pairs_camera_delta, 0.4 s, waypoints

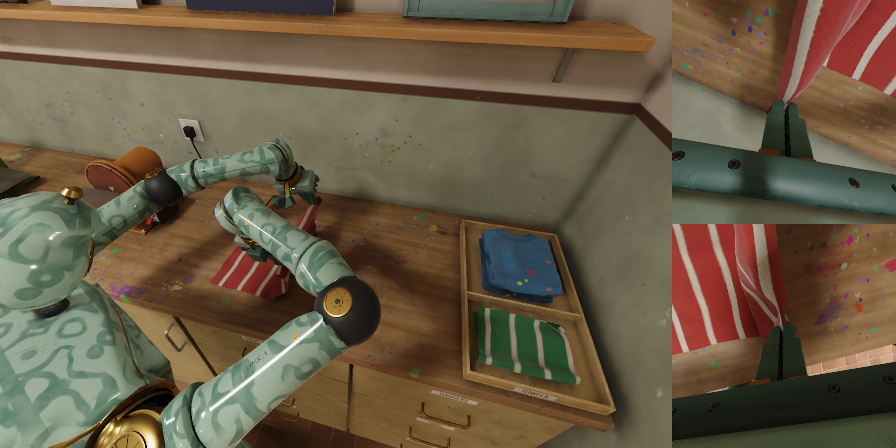R -138 88 758, 20 54 81, 95 10 -30, 2. L -71 -70 924, 37 43 82, -91 2 41, 2. Base. Camera 738, -1 -73 -68

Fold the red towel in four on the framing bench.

R: position x=-33 y=-3 z=+9 rotation rx=-0.3 ry=-1.1 rz=+0.4 grip=-1 | L: position x=-31 y=-7 z=+10 rotation rx=+1.2 ry=-1.5 rz=+0.7 grip=-2
